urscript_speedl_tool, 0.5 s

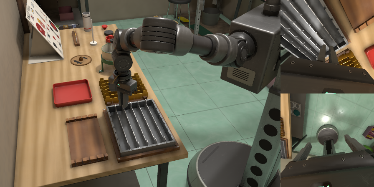R 339 493 1450, 0 100 0, 68 0 73, 110. L -67 750 982, 0 100 0, -82 0 57, 11. Camera 826, 0 58 81, 100 0 0

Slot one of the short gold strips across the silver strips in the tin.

speedl(in_tool([0.000, 0.000, 0.000, 0.00, 0.00, 0.00]), a=5) # right
rq_move(0) # right
speedl(in_tool([-0.126, 0.110, -0.001, 0.01, 0.00, 1.09]), a=5) # left
rq_move(228) # left
